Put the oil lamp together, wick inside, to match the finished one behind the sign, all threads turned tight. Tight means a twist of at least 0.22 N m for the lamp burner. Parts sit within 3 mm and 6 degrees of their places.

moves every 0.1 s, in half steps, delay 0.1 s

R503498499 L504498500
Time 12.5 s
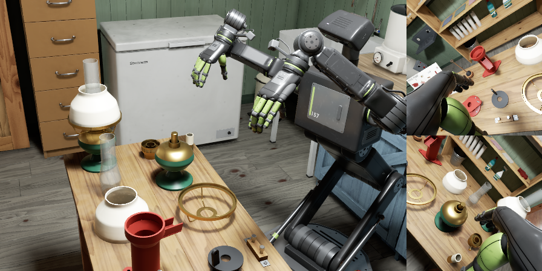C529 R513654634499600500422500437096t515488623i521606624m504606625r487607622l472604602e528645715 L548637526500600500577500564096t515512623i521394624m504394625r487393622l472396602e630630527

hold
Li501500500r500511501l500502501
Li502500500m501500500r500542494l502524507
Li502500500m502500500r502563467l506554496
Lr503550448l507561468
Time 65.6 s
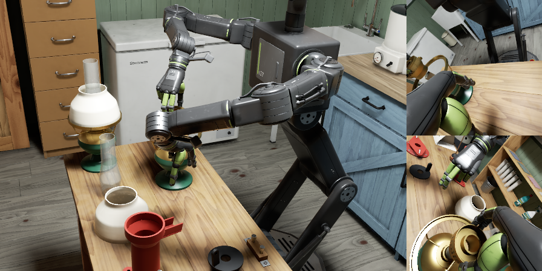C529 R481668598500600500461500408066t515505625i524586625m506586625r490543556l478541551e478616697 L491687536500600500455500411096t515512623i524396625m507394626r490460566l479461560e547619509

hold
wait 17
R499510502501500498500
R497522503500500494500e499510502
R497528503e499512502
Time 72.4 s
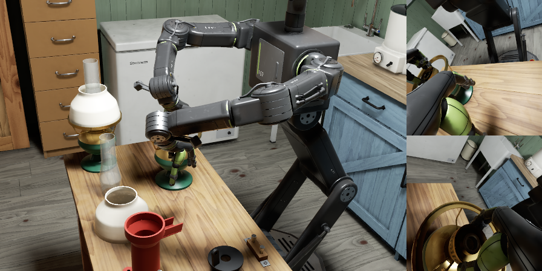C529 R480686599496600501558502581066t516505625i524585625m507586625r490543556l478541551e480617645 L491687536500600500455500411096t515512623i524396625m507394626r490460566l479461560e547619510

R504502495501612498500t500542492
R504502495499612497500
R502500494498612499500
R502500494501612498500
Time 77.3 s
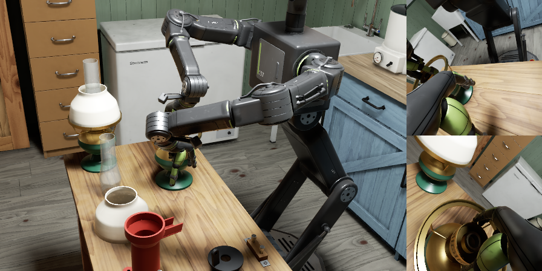C529 R480686599500600498440501580094t515492624i523601625m507602626r490540566l479539559e482608645 L491687535500600500455500411096t515512623i524396625m507394626r490460566l479461560e547619510

R501498503499390502500
R503498503497392501500
R503496503497392501500
R501496503497390501500
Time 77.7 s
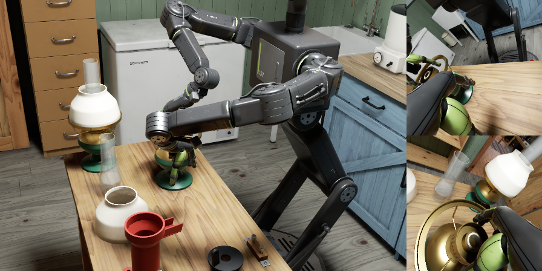C529 R481687599500600500401500511094t515492624i523601625m507602626r490540566l479539559e480602656 L491687535500600500455500411096t515512623i524396625m507394626r490460566l479461560e547619510

R499498502497390501500
R499498502497390501500
R499496502497392501500
R499494502497406501500e506504573
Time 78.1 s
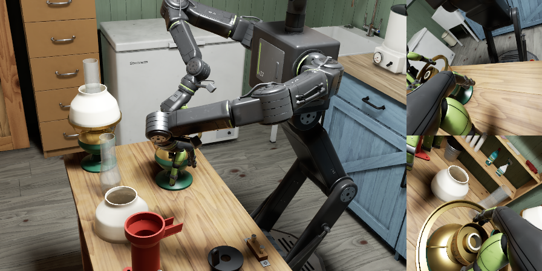C529 R481687599500600501425500434094t515492624i523601625m507602626r490540566l479539559e478600676 L491687535500600500455500411096t515512623i524396625m507394626r490460566l479461560e547619510

R497496501496426499500e503512557
R498498499496458499500
R498498499
hold
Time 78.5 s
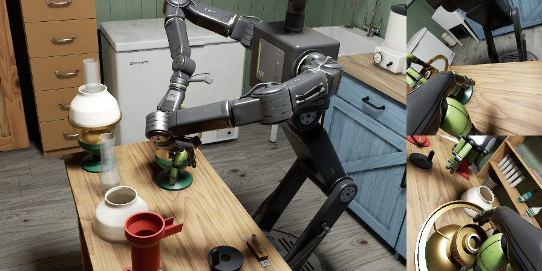C529 R481687599500600500461500408094t515492624i523601625m507602626r490540566l479539559e479600687 L491687536500600500455500411096t515512623i524396625m507394626r490460566l479461560e547619510

hold
hold
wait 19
Rt500507501i500495500m500496500
R502496501
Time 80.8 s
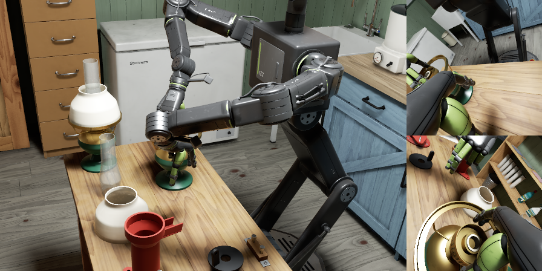C529 R480687599500600500461500408094t515492624i523601625m507602626r490540566l479539559e479600688 L491687535500600500455500411096t515512623i524396625m507394626r490460566l479461560e547619510

Rt500506500i500496500m500496500
Rt500504500i500496500m500496500
Rt500503500i500495500m500496500
Rt500504500m500495500
Rt500504500i500496500m500495500
Rt500504500i500495500m500495500
